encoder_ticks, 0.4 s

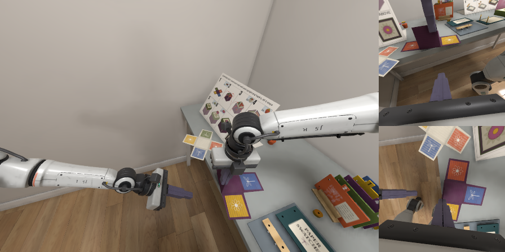R joints 107 26 -118 112 -83 65 71, 389 -88 857, 0 2 -100, 17 -98 -2, 0. L joints 66 53 -112 114 -95 10 -32, 358 39 756, 15 -77 -62, -98 -18 0, 0. Torso joints 336. Base. Camera 154 11 1313, 75 10 -65, 13 -99 0
3267,2344,708,3328,1108,2786,2857,0,2799,2656,771,3350,963,2162,1679,0,336,0,0,2048

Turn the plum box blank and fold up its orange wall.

3265,2357,714,3346,1102,2793,2744,0,2800,2656,771,3350,963,2163,1680,0,336,0,0,2048
